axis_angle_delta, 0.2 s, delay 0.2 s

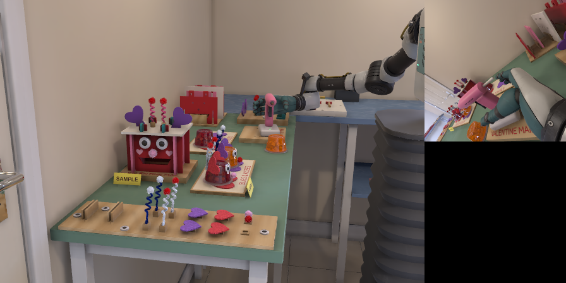R 473 -465 112, 22 97 -8, 98 -21 4, 96, tips 15 -12 123, 21 105 124, 3 106 125, -13 107 122, -28 104 102. Base. Camera 354 1205 434, 19 -94 -27, -98 -20 0

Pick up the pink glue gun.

position: 0.9 5.6 -0.9; rotation: 0.61 0.15 0.78 0.8; gripper: 7.9; thumb: 0.0 1.3 0.1; index: 0.0 -1.0 0.1; middle: 0.1 -1.1 0.0; ring: 0.0 -1.1 0.0; little: 0.1 -1.1 0.5
base: 0.0 0.0 0.0
